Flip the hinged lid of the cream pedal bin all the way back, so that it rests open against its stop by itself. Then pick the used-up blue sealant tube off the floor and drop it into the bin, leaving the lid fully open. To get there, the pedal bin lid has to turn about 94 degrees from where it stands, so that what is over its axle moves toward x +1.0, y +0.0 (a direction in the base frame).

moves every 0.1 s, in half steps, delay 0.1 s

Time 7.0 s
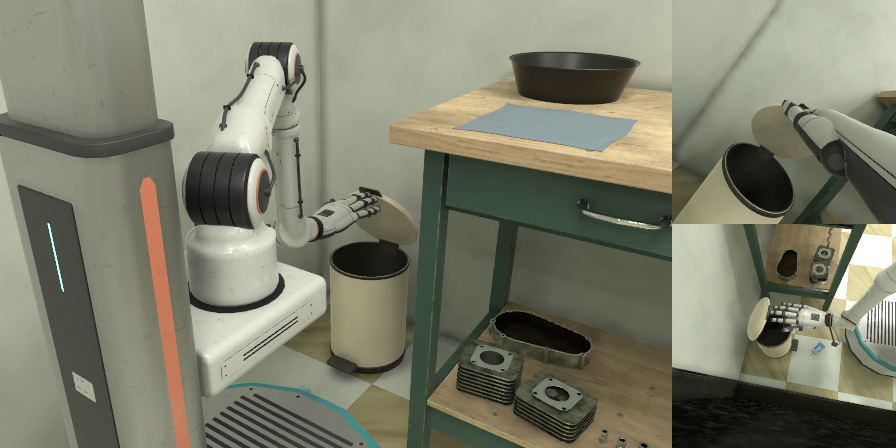C523 R505676632533582547547443567040t579648606i538700642m506719643r475706638l444672625e469542551

R545456563
R546464564m501500500
R545472558m500499502
R537480550m500498502
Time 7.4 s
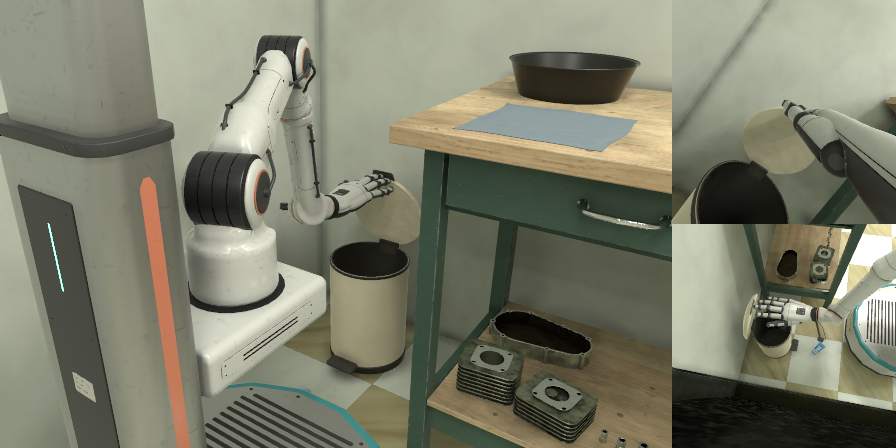C523 R516666648533582547547443568040t579648606i538700642m506719643r475706638l444672625e474539549

R534486544m500498503
R528490539
R524492532m500501500
R521496526
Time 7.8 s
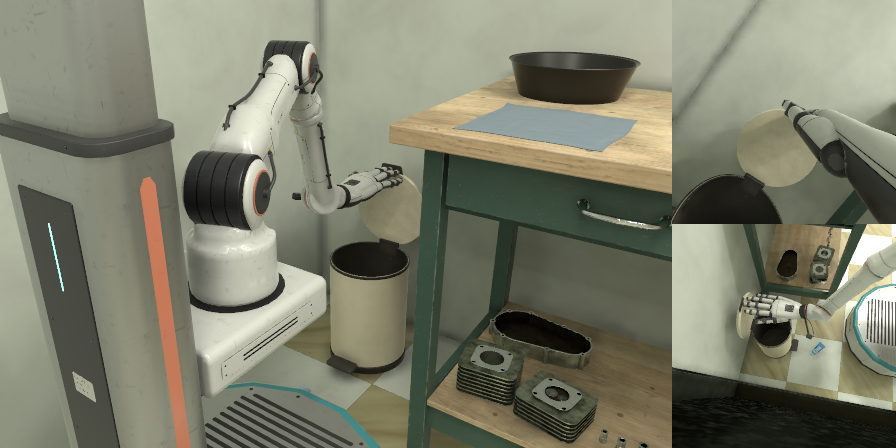C523 R523663658533582547547443568039t579648606i538700642m506717646r475706638l444672625e477541549

R516500522
R513500518
R512498515
R511498514
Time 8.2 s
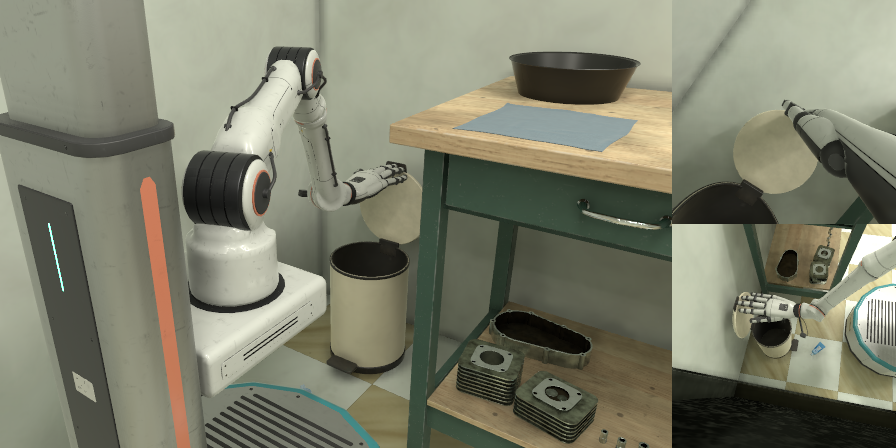C523 R526663662533582547547443567040t579648606i538700642m506718645r475706638l444672625e479545550

R508498511
Rm500500499
hold
R501498498497500501500
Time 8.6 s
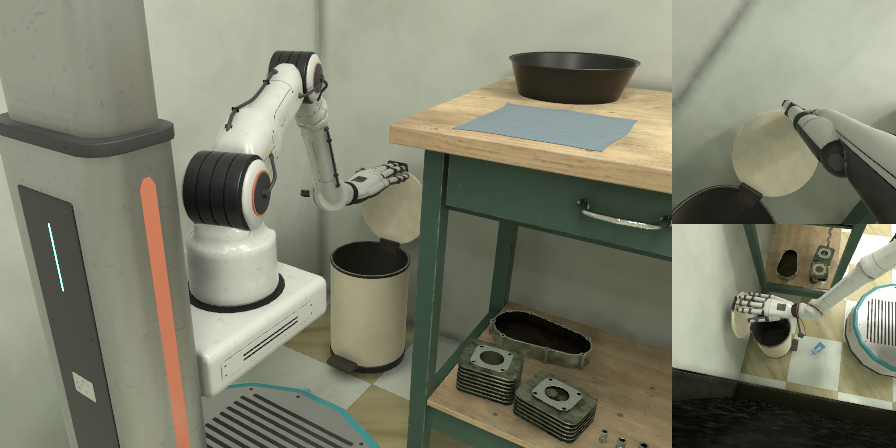C523 R528663665534581548546441567039t579648606i538700642m506717646r475706638l444672625e479547551

Rm500502498
hold
R491498487
R478500469
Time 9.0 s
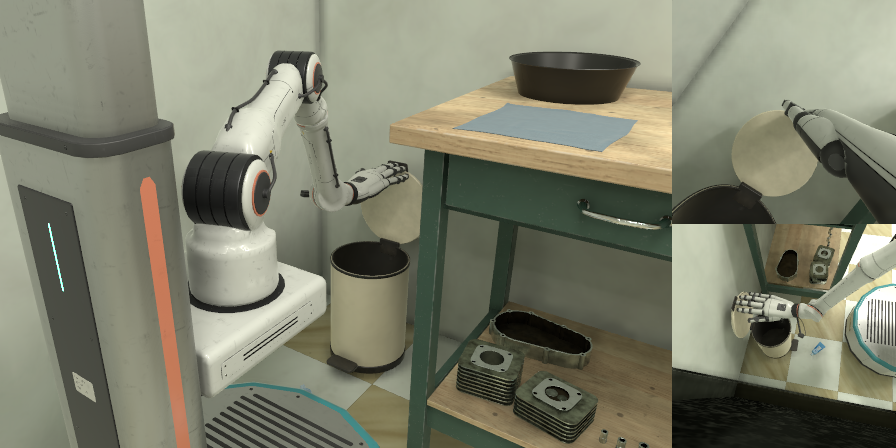C523 R528663664534581548546441567040t579648606i538700642m506717645r475706638l444672625e479547551

R471502459m499501498
R471504459m499500500
R479504470m500499501
hold
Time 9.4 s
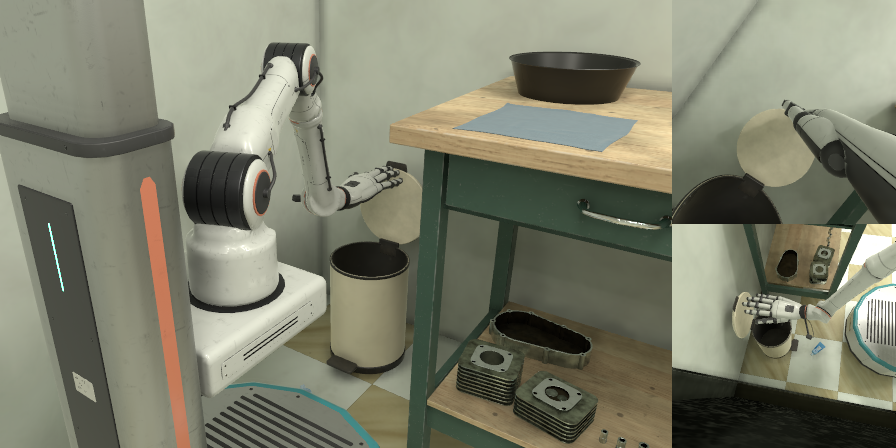C523 R522664657534581548546442567040t579648606i538700642m506719643r475706638l444672625e477543550

hold
hold
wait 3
R500498496
hold
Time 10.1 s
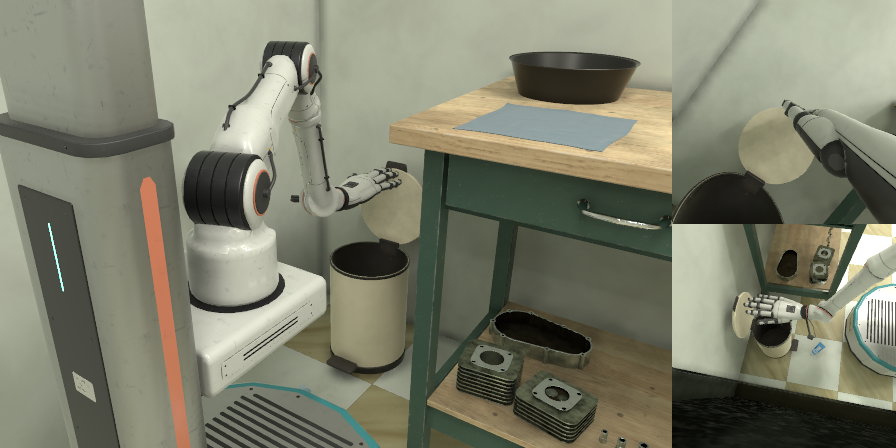C523 R521664656533582547546443567040t579648606i538700642m506717645r475706638l444672625e477542550

hold
hold
Rt506496502i500501499m500499501
Rt527471518i499488512m501489511r500484515l500497502
Rt528431544i497468525m502470523r503425533l504466520
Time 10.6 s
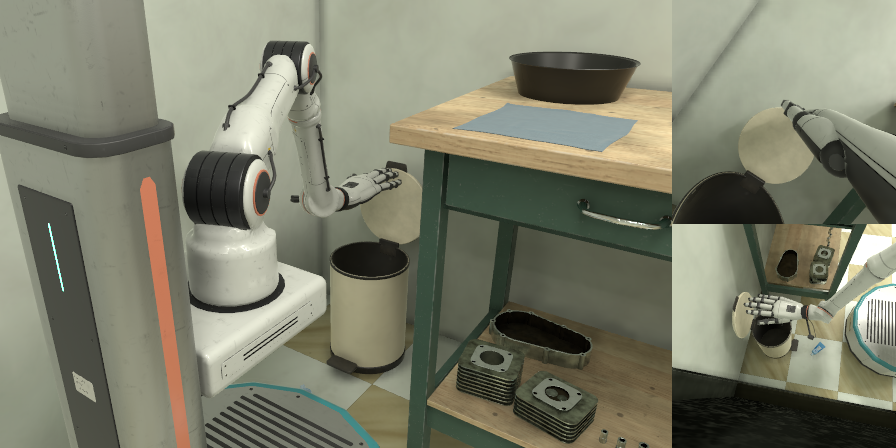C523 R521664655533582547546443567042t583645607i538699644m506716646r475705639l444671625e477542549

R499498497t494394562i497456529m502451527r508369501l517410512
Rt432378552i498470518m502454520r510381442l524394467
Rt418408524m501470509r507440425l516432439
Rt444454503i499492504m500483503r502488456l512481453
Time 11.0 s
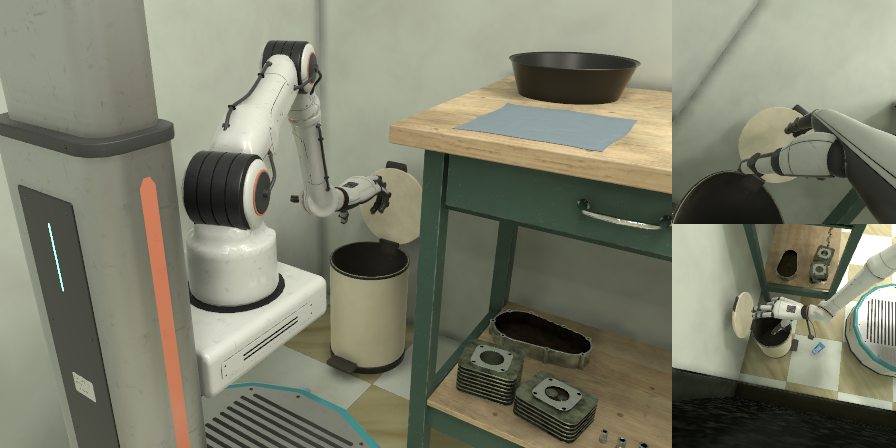C523 R521665655533582546547443568122t561515679i534656674m509661677r485560619l462560617e477541549

Rt479482496m500491500r500500489l505500482
Rt493498499i500493503r500500498l501500495
R495504488499502502500t496506500i500490502m500493500
R482516473498506504500t498511501i500488501m500488500r500500499
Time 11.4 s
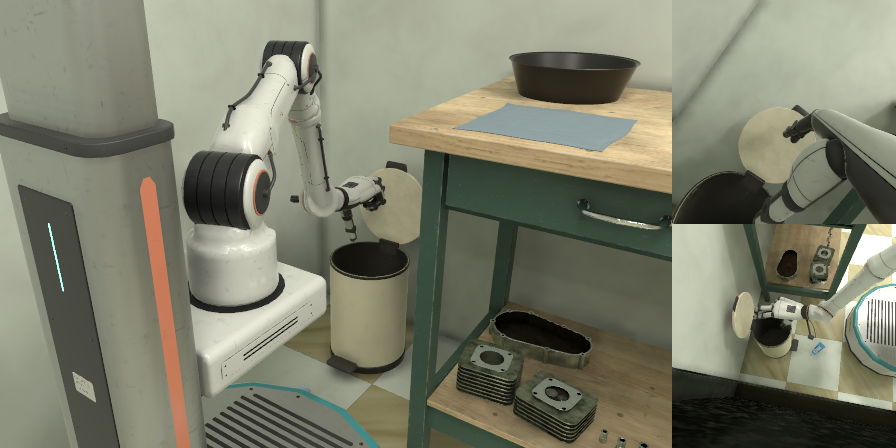C523 R521665655533582547547443567136t522488676i534646678m509649678r486557595l470555586e477542549

R467528454497512505500t500512500i500489500m500488500
R458536441496514507500t500510500i500490500m500488500
R454542432496516507500t500510500i500490500m500488500
R451546428495518506500t500511500i500490500m500488500
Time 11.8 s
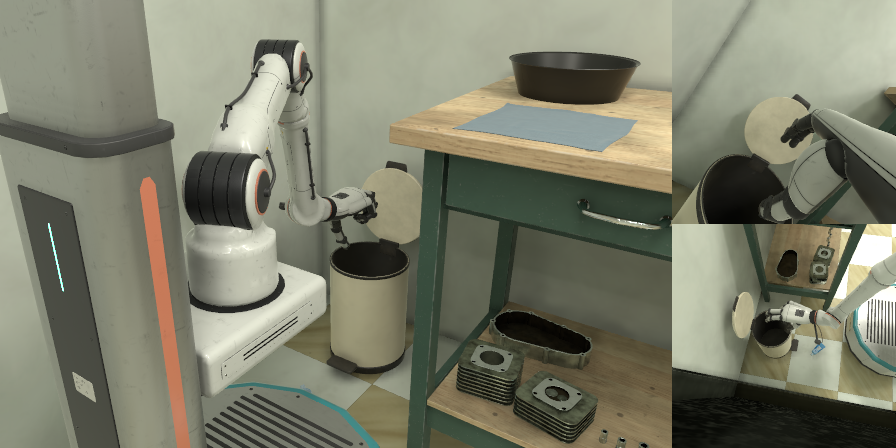C523 R514672644533585542555447564107t522503677i533631679m509632678r486557594l469555585e472541550

R447550427494518508500t500510500i500490500m500488500
R449550427494518508500t500509500i500490500m500489500
R450550426494518508500t500502500i500499500m500498500r500500499l501500499
R451550428491518509500t500512499i500495499m500494499r500500496l501501497
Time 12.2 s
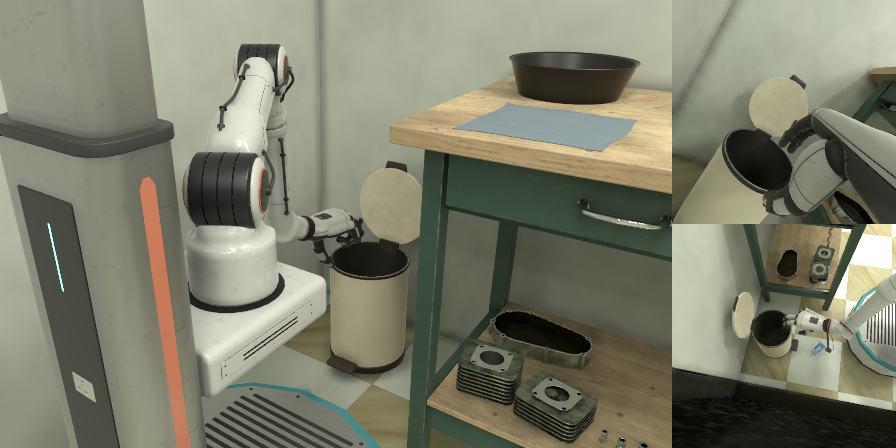C523 R504681630533587536565452559083t522514677i533619678m509618678r486557594l469555585e463543552

R450556430491518509500t500501500i500497500m500498500r501500500l501500500
R454560432491518509500t500505500i500496500m500495500r500500501l501500500
R458568436490518511500t500497500i501500500m500500501r500500502l500500501
R463574445491516513500i500501500m500501500
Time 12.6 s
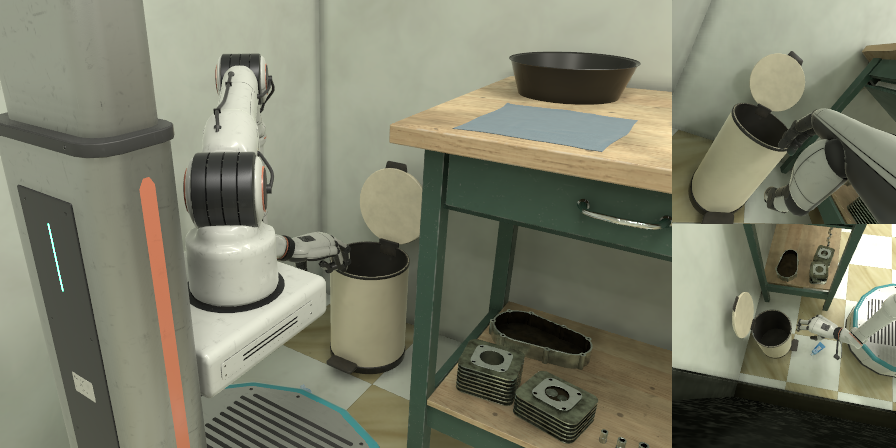C523 R492696612531592525577460551072t522521677i533614678m509614678r486557593l470555584e453548554

R469582455491516513500i500501500
R475588465488514514500
R479594474488512514500
R484596478490512515500
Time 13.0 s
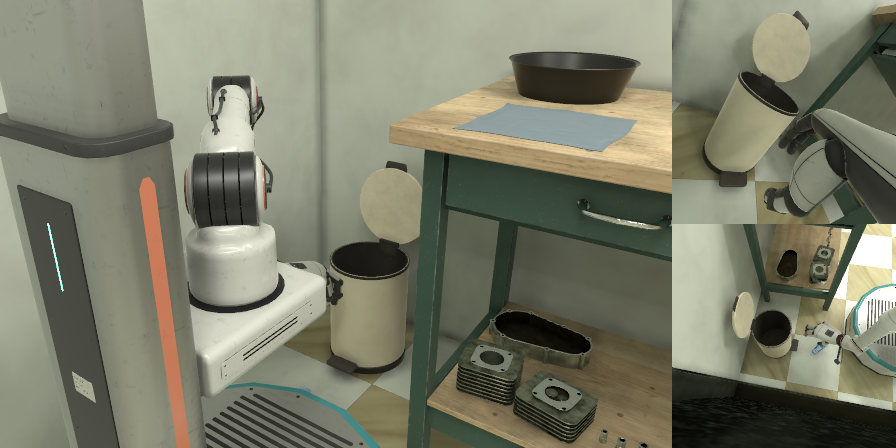C523 R485715603524596516585472544075t521518677i534615678m509615678r486557594l470555584e447560557

R486596479489512517500
R488592480491510518500
R489594481491510518500
R490594479492510516500
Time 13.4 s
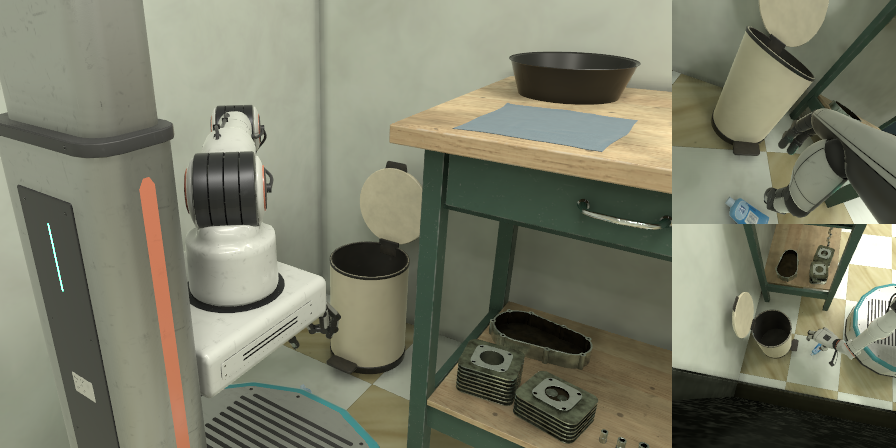C523 R481738598513599507592486537075t521518677i534615678m509615678r486557594l470555584e447575559

R489596481493508514500
R491598482495506513500
R492594485497506510500
R495584488499504506500
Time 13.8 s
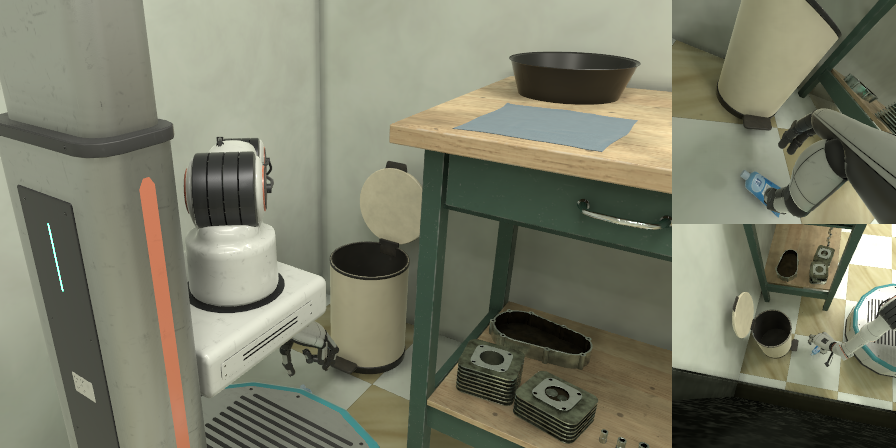C523 R479760594503600501595497532075t521518677i534615678m509615678r486557594l470555584e449593557

R496566494500502504500
R500548496
R501526498
hold
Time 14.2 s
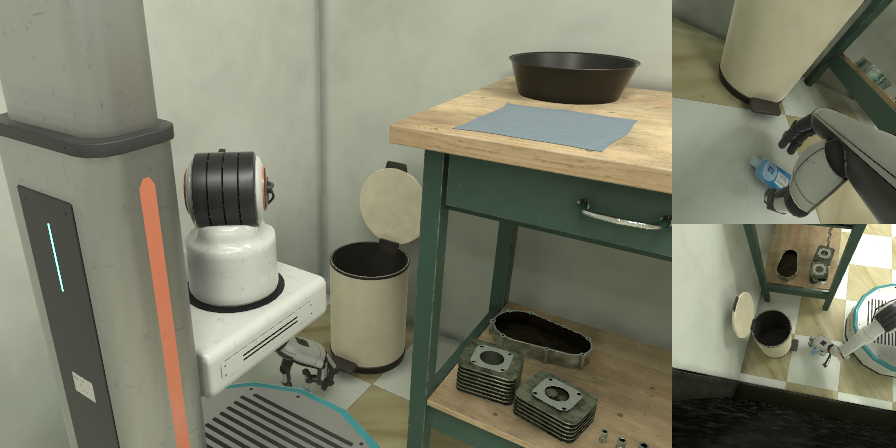C523 R478774593500600500595500530075t521518677i534615678m509615678r486557594l470555584e450608553

R500498500
hold
Rt500501500
R501500498t500505500i500494500m500494500
R501506498500502500500i500490500m500490500
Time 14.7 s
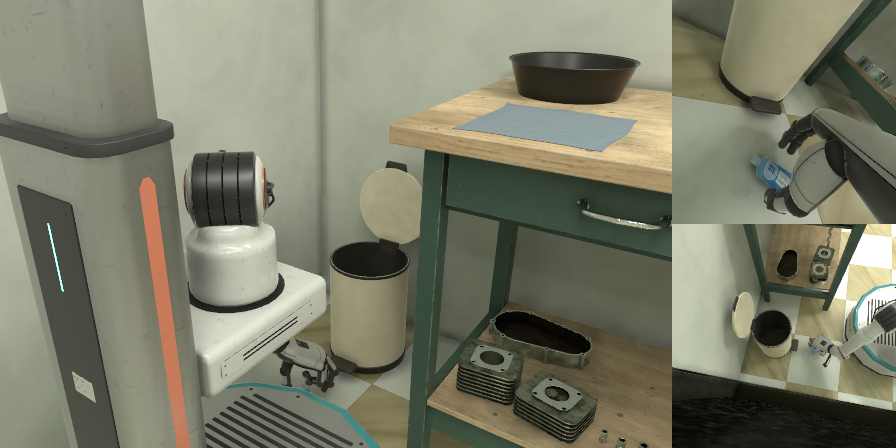C523 R478774593500600500595500530075t521518677i534615678m509615678r486557594l470555584e450610553

R501510498t500505500i500495500m500495500
R501508498500502500500t500504500i500495500m500496500
R501508498500502500500t500504500
R501508498500504500500t500504500i500498500
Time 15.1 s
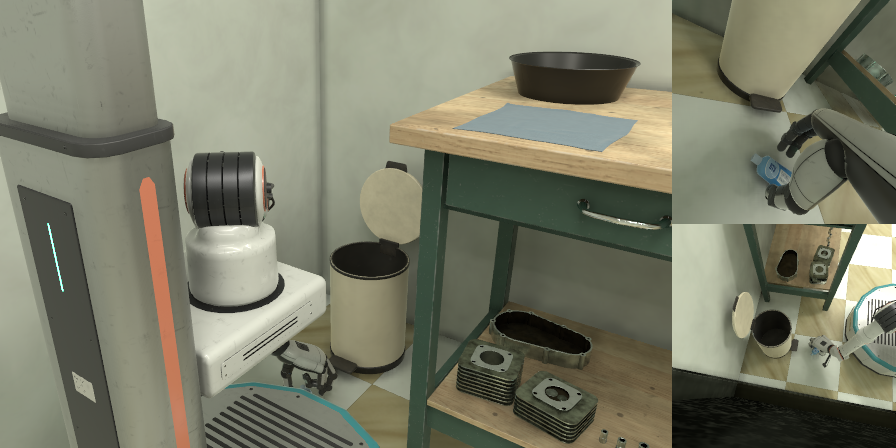C523 R478776592500600500596500529061t522524677i534607678m509607678r486557594l470555584e450612552

R501510498t500506499i500497499m500497499r500500499l500500499
R500508500t500501500i500500499m500499500r499500500l501500500
R500508500i500501500
R500510500r500500501l500500501
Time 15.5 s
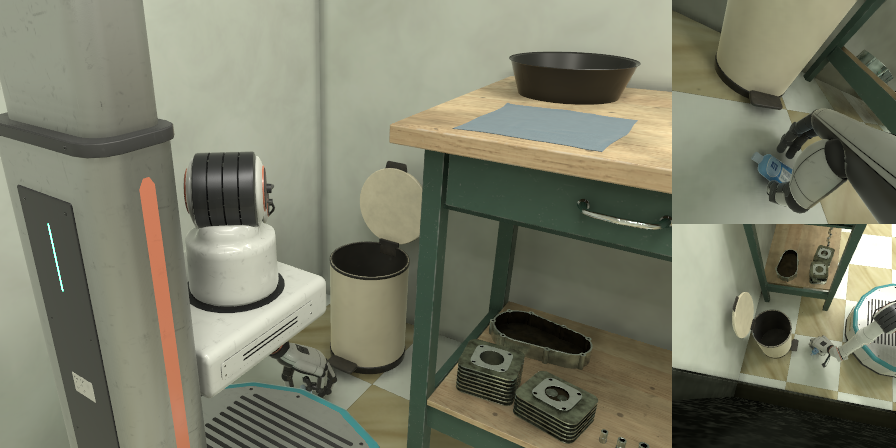C523 R478779592500600500596500527053t522530676i534603677m509604677r486557593l470555584e450615551

R501510498
R500508500
R500508500
R501510498
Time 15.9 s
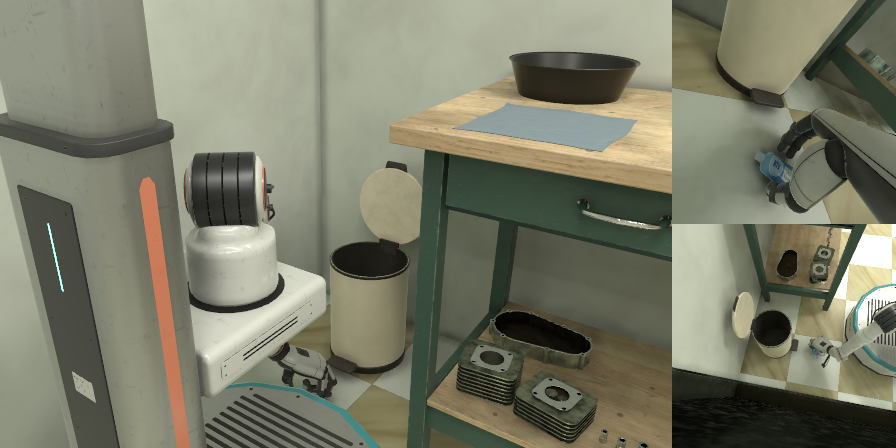C523 R478781592500600500596500527055t522528677i534605678m509604678r486557594l469555585e450618549

R500510500
R500510500
R500508500
R501508498
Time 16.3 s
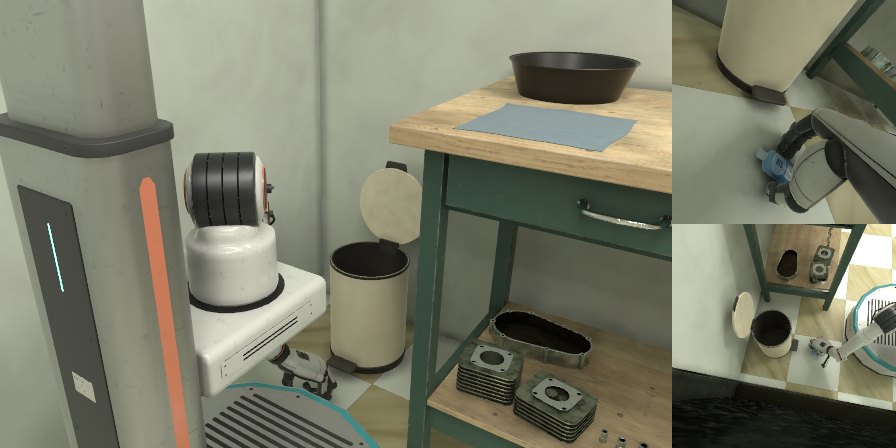C523 R478783592500600500596500527055t522528677i534605678m509604678r486557594l469555585e451621548

R500498500
hold
hold
hold
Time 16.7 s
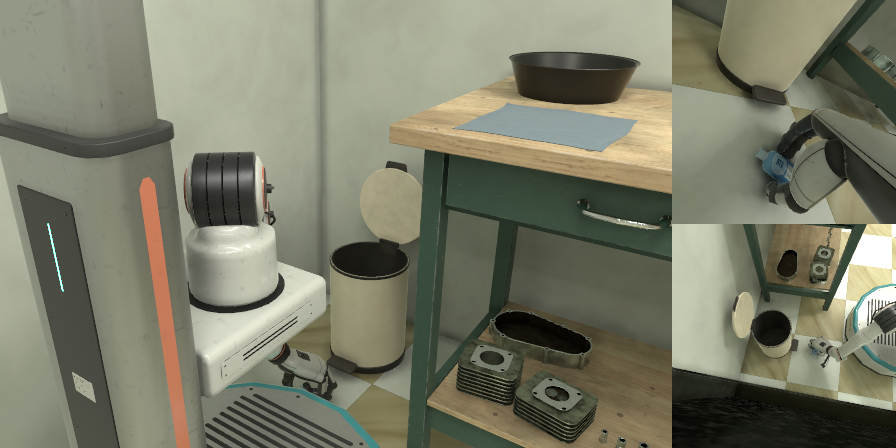C523 R478784592500600500596500527056t522528677i534605678m509604678r486557594l469555585e451621548

hold
Rt499500500
Rt499505500i500495500m500495500
hold
Rt500505500i500495500m500495500
Rt500505500i500495500m500495500
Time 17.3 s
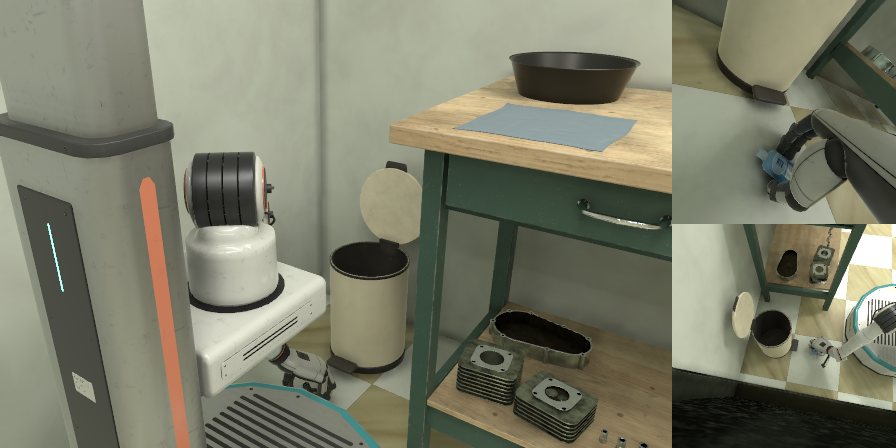C523 R478784592500600500596500527047t521531677i534600678m509600678r486557594l469555585e451621548

Rm500495500
Rt501500500i500495500m500501500
Ri500495500
Ri500495500
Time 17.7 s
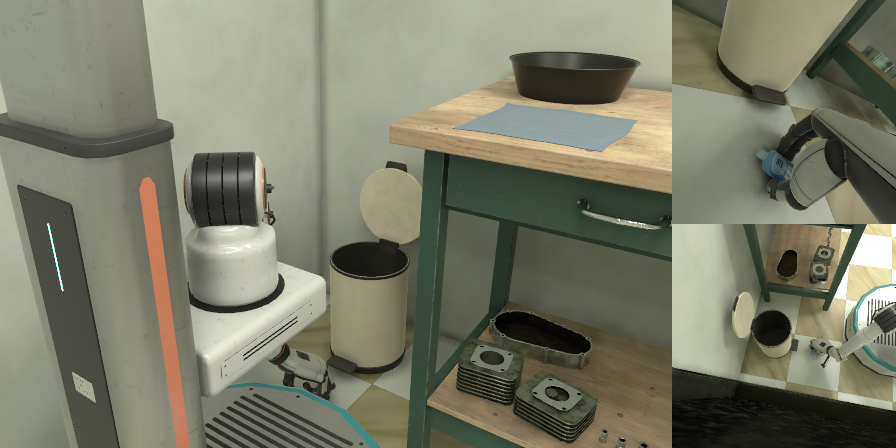C523 R478784592500600500596500527044t521532677i534595678m509599678r486557594l469555585e451621548

Rt501512498i499497499m500494499r500500498l501500499
Rt502524495i499493498m500488497r500500496l501501496
Rt503533491i498487496m500485495r500500496
Rr500500496l501501496
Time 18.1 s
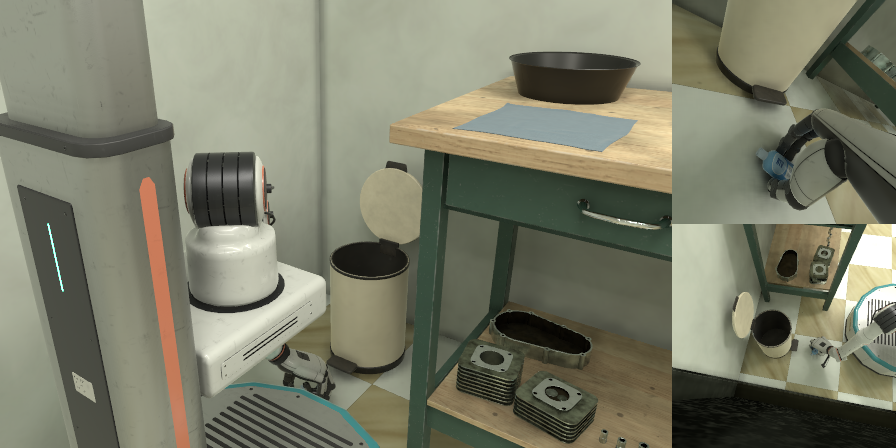C523 R478784592500600500596500527040t522535677i534594678m509597678r486557591l470556582e451621548

Ri498485496m499484495r500500496l501501496
Rt502530492r500500496
Rr500501496l500501497
Rr500501496l500501497
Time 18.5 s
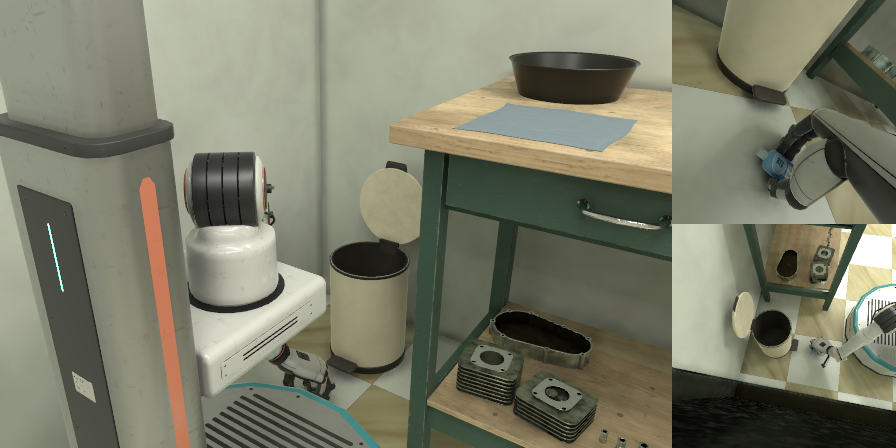C523 R478784592500600500596500527039t522535677i534594678m509597678r486557586l470557578e451621548

hold
Rr499501496l500501497
hold
hold
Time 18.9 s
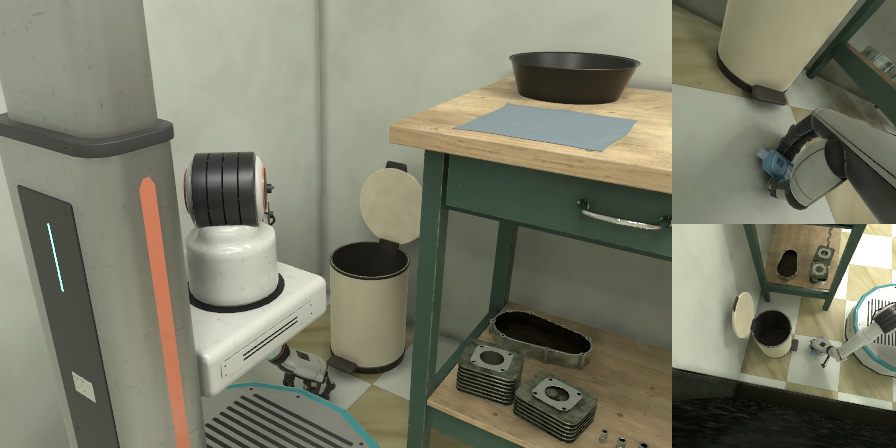C523 R478784592500600500596500527039t522535677i534594678m509597678r486558581l469559574e451621548

R501500503r500502499l500501499
hold
R500500500
Rr500502499
R500496500
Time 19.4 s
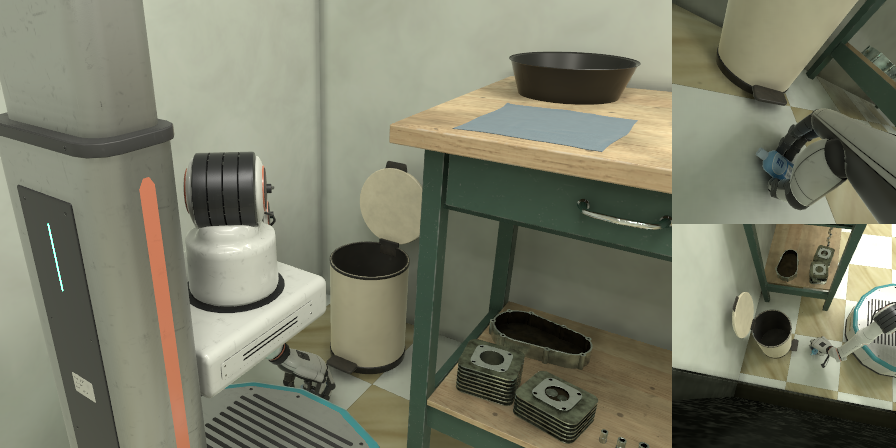C523 R478784592500600500596500527039t521535677i534594678m508597678r486560580l469560572e451621548

R501476503
R501452507
R503424513
R504406513498500499500
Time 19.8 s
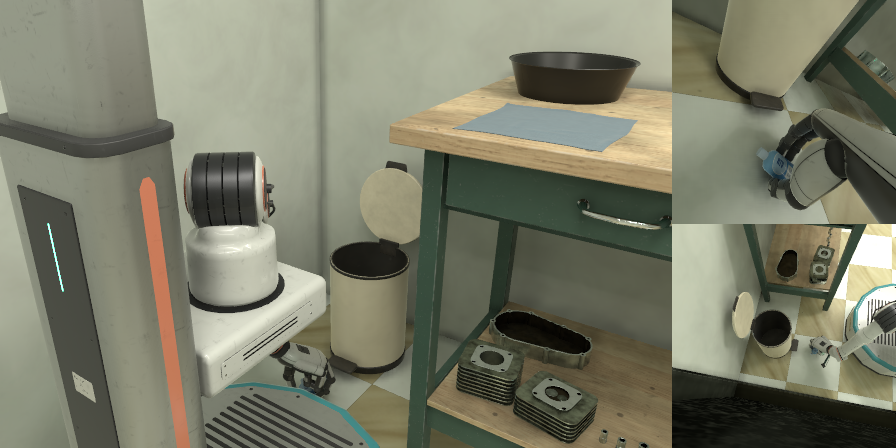C523 R479777593500600500596500528039t521535677i534594678m508597678r486561579l469560572e451615550

R506394519
R510394521497500496500
R513392527496500496500
R514394530495500497500
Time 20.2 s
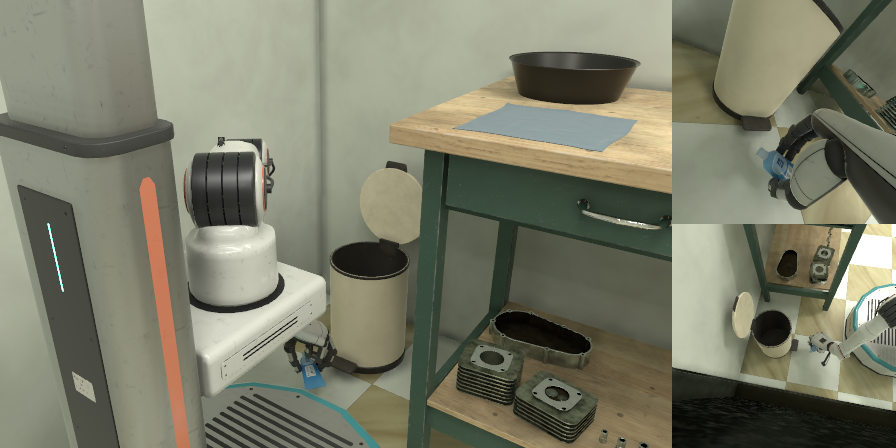C523 R480757597501600500596499528039t521535677i534594678m508597678r486561579l469560572e451593558

R515398532495500497500
R517396533496500496500
R518394531496500496500
R519394530496500496500
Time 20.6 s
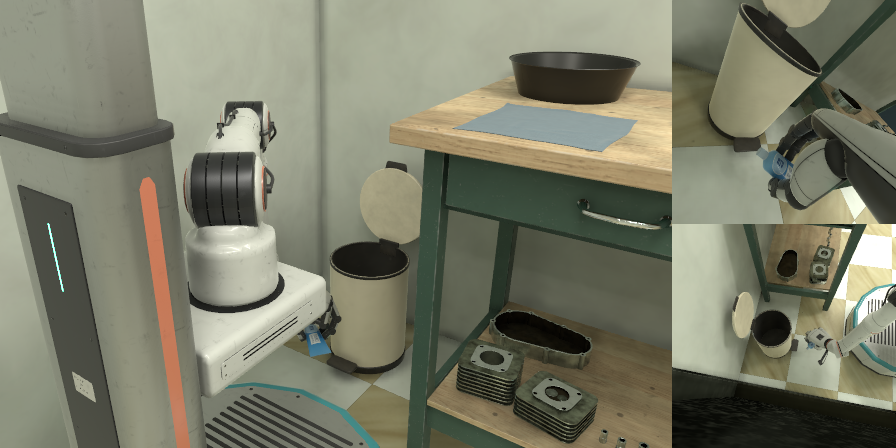C523 R484732604504600497596496528039t521535677i534594678m508597678r486561579l469560572e452573559

R519396530495500497500t501530491
R521396530495500497500
R525398535
R528402539496498498500
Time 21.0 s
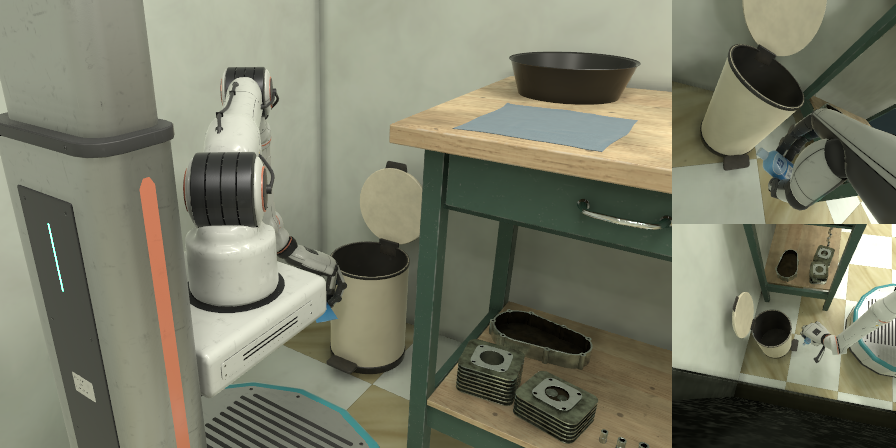C523 R488709611507600495596495528039t521535676i534594678m509597678r486561579l469560572e454555556

R535406547
R540412554498498499500
R548430565498496499500
R554450574500494500500
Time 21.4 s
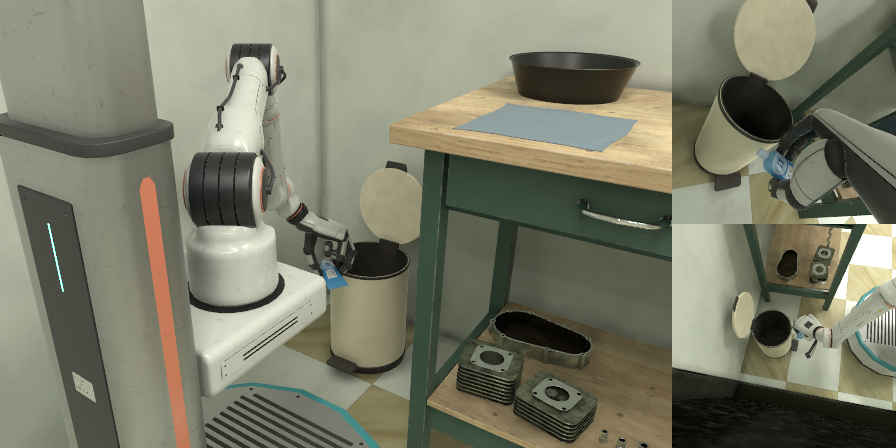C523 R496690622507600494595495530039t521535676i534594678m509597678r486561579l469560572e459543553

R562470581501494503500
R564486582501494503500
R569498582503494504500
R570504580507492504500
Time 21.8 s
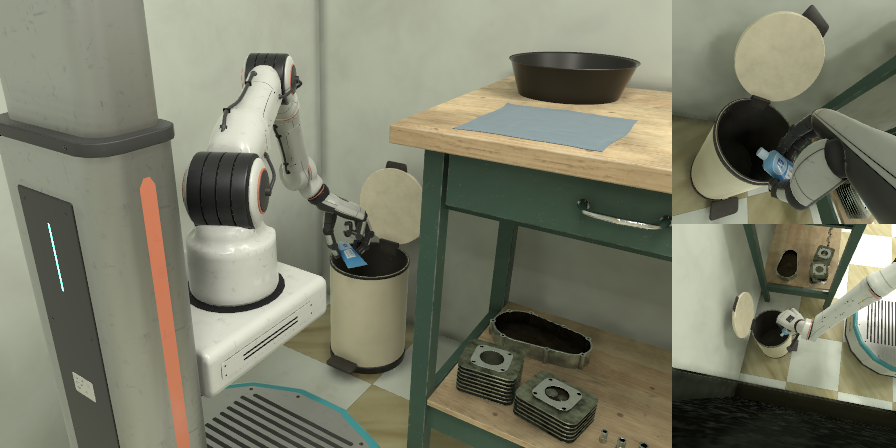C523 R509685640506600493594497535039t521535676i534594678m509597678r486561579l469560572e466548554

R570516578511492505500
R562530572511492505500
R549552554511492505500
R532570534510494503500
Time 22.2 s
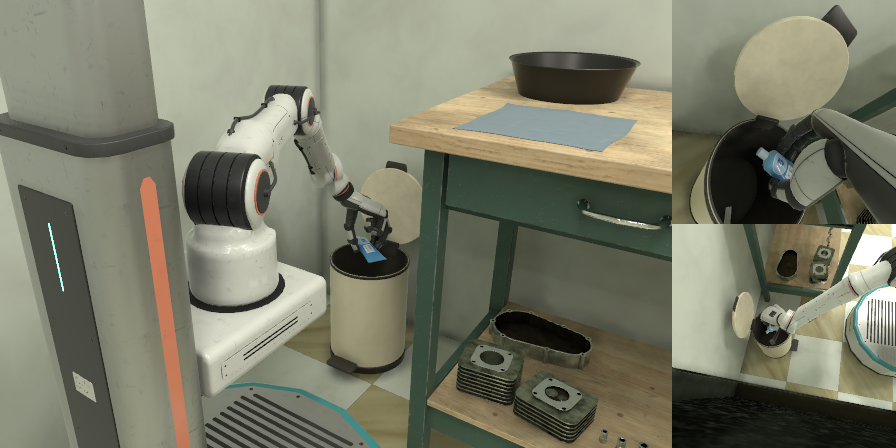C523 R523690656501600497591500541039t521535676i534594678m509597678r486561579l469560572e475565557

R515566514
R504548504
R500524500
hold
